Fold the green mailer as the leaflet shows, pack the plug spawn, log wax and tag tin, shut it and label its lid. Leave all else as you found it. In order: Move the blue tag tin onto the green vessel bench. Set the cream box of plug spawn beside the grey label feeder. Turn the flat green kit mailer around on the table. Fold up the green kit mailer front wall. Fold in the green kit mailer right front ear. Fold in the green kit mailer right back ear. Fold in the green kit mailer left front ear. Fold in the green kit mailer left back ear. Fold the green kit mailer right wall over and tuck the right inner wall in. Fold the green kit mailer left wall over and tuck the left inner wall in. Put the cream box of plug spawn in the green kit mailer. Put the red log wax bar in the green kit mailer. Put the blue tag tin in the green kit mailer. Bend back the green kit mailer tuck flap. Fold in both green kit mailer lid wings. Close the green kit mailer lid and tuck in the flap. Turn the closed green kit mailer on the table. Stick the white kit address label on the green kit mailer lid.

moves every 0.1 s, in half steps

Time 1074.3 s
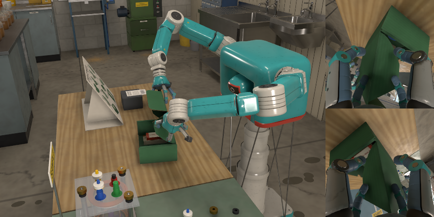C526 R495656588510580441527441424073t500457623i543500623m500543623r456500623e512580681 L503657530486569571486570430072t500543623i543500623m500457623r456500624e581606480

R490510501495502487500 L494508506508496487500r502500500
R481516500493504479500r502500499 L488516508512492481500
R478520499494506477500m500499499 L483520506512492479500
R482520498494508477500 L484518503512494479500
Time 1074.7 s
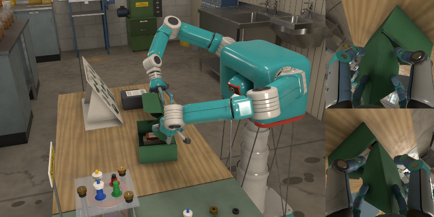C526 R492659588518576437517435426075t500457623i543500623m500546623r457500623e508589683 L501661531490565575498576435072t500543623i543500623m500457623r456500623e576609483

R484522497494508477500m500496500r501500500 L486518503511494477500r502500499
R484524497494508477500m500495500 L484518501509494478500
R484524497495508479500m500494500 L483518500505494479500r502500499
R483522500496508482500m500493500 L485516499504496482500r502500500
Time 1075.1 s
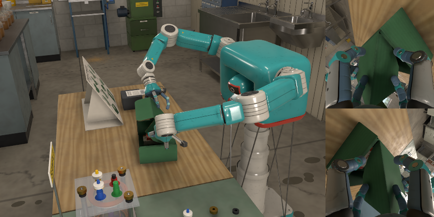C526 R489663587526569432502430429076t500457623i543500623m500546623r458500623e505599684 L497665531497561579514579440072t500543623i543500623m500457623r457500623e569615488

R484520501495506485500 L486514496504498482500
R486518503495504487500m500492500 L488512496502498487500
R492510503m500492500r499500500
Rm500492500 L500498500
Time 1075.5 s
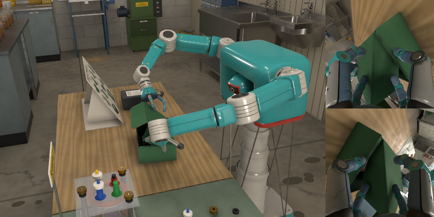C526 R486667587530564429493428431075t500457623i543500623m500545623r458500623e504606684 L494668531502560580523578442072t500543623i543500623m500457623r458500623e564618493

Rm500492500r499500501
Rm500492500
Lr500500501
R494502508505502502500 L493500498496500501500
